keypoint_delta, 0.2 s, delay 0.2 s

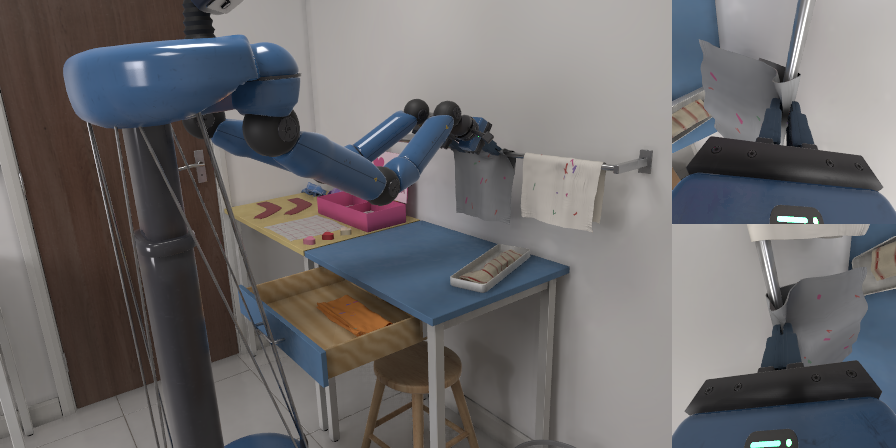R 451 290 1617, 71 56 43, -48 83 -29, 2. L 384 291 1739, 70 57 42, 49 -82 30, 14. Base. Camera 1431, -2 29 96, 100 7 0

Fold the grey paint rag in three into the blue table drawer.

R501501501502495501498503498 L498501499498504498502496501 B500500500
